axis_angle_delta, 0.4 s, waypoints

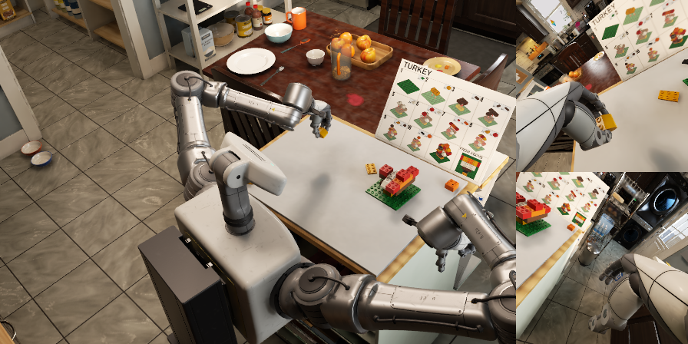R 503 -259 156, 0 0 -100, 100 0 0, 74, tips 11 6 134, 25 96 135, 7 96 135, -11 43 71. L 614 372 152, -1 1 -100, -94 -33 0, 26, tips 15 -30 134, 26 -72 135, 8 -72 135, -11 -46 60. Base. Camera -313 -732 1291, 38 64 -67, 80 -59 -11

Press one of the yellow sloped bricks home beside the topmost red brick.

right position: 0.0 0.0 0.0; rotation: 0.30 -0.48 0.82 0.1; gripper: 7.5; thumb: 0.0 0.0 0.0; index: 0.0 0.0 0.0; middle: 0.0 -0.1 0.0; ring: 0.0 0.0 0.0
left position: 1.3 -10.4 0.1; rotation: -0.03 0.00 -1.00 36.2; gripper: 1.2; thumb: 0.1 -2.8 -1.0; index: -0.3 1.5 -0.5; middle: -0.1 1.4 -0.5; ring: 0.0 0.0 0.0
base: 0.0 -0.1 0.0
